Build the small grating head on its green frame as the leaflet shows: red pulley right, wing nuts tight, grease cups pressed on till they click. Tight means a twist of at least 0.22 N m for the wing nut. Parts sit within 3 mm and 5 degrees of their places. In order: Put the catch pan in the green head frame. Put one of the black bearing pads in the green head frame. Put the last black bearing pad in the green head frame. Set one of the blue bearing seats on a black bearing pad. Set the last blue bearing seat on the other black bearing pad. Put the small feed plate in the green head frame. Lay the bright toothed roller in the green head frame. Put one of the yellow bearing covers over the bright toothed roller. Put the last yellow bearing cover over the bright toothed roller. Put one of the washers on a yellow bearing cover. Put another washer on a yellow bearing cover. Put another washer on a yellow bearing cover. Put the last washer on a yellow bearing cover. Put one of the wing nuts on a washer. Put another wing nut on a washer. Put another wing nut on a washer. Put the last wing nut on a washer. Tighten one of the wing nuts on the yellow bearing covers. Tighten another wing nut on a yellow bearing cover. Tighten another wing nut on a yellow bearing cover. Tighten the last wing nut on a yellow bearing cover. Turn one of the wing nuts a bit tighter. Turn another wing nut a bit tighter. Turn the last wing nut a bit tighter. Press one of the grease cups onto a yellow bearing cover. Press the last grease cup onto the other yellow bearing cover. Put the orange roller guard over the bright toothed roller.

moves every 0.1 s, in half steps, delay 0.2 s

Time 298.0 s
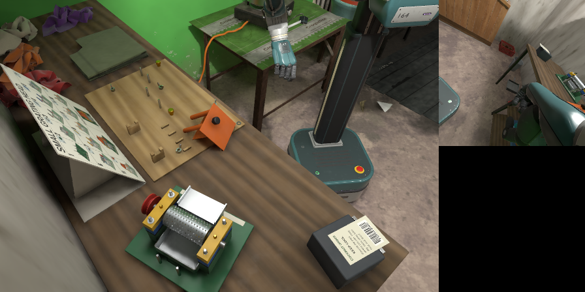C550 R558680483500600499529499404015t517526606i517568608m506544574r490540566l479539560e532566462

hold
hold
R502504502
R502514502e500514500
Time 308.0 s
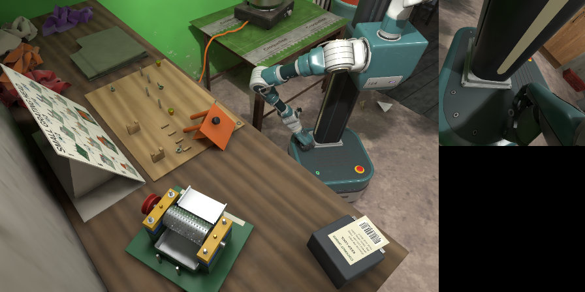C550 R610829520500600500586500449015t517526606i517568608m506544574r490540566l479539560e544712522

Re517490540
R500500500e515492532
Re513494526
Re513494522
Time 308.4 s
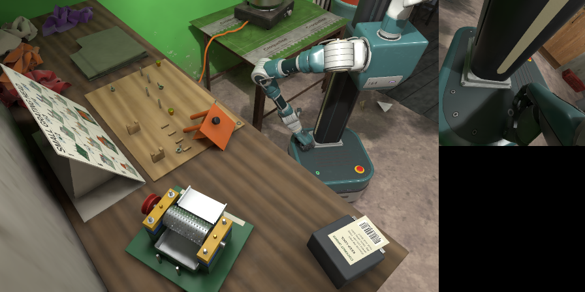C550 R610829520500600500586500449015t517526606i517568608m506544574r490540566l479539560e548709532

Re515496520
Re515496520
Re512496518
Re508498512
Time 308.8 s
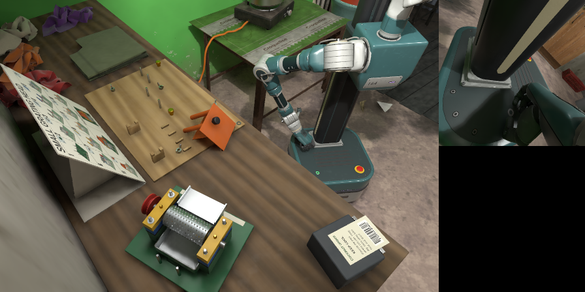C550 R610829520500600499586500449015t517526606i517568608m506544574r490540566l479539560e551708538

hold
hold
Rt500501500i500499500
Rt500505500i500495500
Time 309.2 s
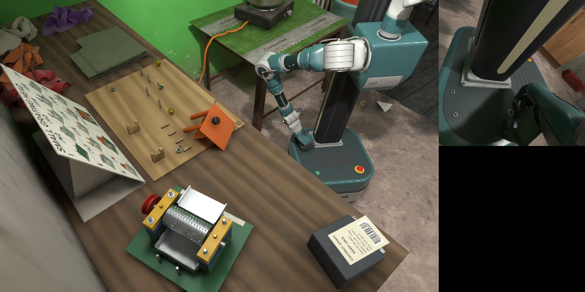C550 R610829520500600500586500449015t517526606i517568608m506544574r490540566l479539560e553708541

hold
Ri501495500
Ri501495500
Ri501495500
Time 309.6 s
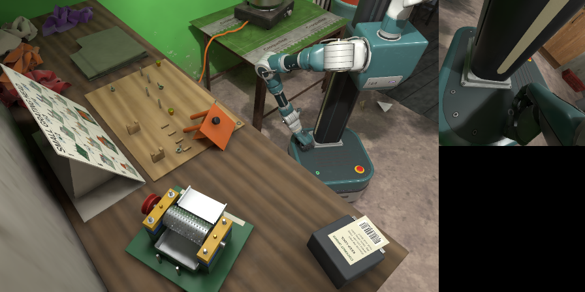C550 R610829520500600500586500449009t517530606i518564608m506544574r490540566l479539560e553708541

Rt500502500i500495500
Rt500503500i500495500
Rt500504500i500495500
Ri501495500
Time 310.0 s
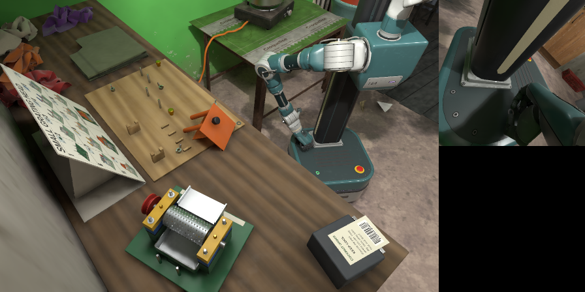C550 R610829520500600499586500449004t517532606i518558608m506544574r490540566l479539560e553708541

Rt501503500i501495500
Rt500503500
Rt500503500
Rt500503500
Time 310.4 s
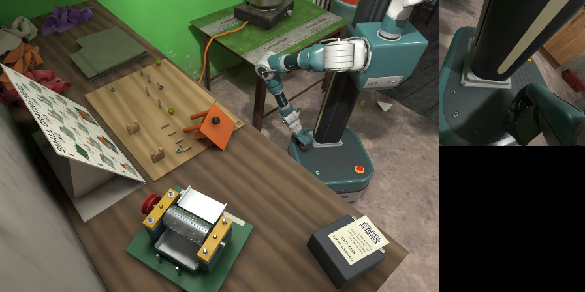C550 R610829520500600499586500449000t517536607i519552608m506544574r490540566l479539560e553708541

Rt500504500
Rt500505500
Rt500501499i500498499r500500499
Rt500502498i500497498m500500498r500500498l500501498
